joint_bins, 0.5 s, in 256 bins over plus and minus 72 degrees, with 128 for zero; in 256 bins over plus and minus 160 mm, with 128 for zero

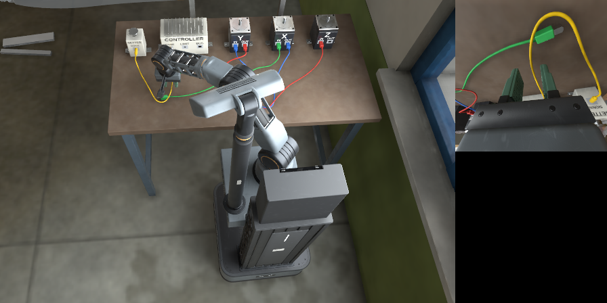R joints -48 31 83 -10 61 60, 439 376 910, 18 -3 -98, 13 99 -1, 34. Torso joints 386. Base. Camera -526 281 2163, 45 -7 -89, -11 -99 3

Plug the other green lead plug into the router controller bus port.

128 131 132 127 121 130 70 128 128 128 128
